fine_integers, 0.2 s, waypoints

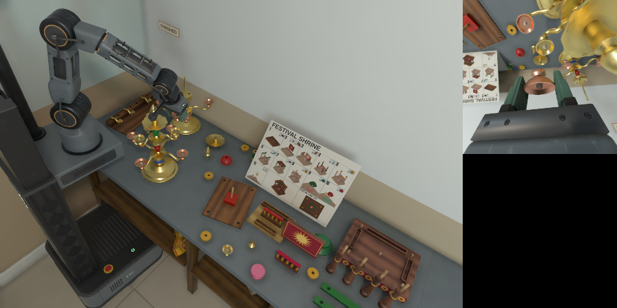R 357 -258 1122, 32 8 -94, -23 97 0, 47. Base. Camera -260 -1022 1879, 57 43 -70, 67 -73 9
35653,-25817,112162,-3250,27856,570,4683,0,0,0

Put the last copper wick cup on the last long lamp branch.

39198,-22966,115057,-3128,27869,549,4336,3,0,2
